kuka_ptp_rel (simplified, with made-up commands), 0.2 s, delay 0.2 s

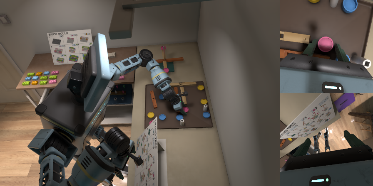R joints 143 42 -87 104 -63 106 -114, 431 -199 403, 0 0 -100, 0 -100 0, 110. L joints 90 69 -92 107 -138 59 76, 518 423 23, 46 19 -87, 35 -94 -2, 62. Torso joints 429. Base. Camera 727 -471 1274, -35 56 -75, 91 39 -12

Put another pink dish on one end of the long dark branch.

L: GRIP(38.9)
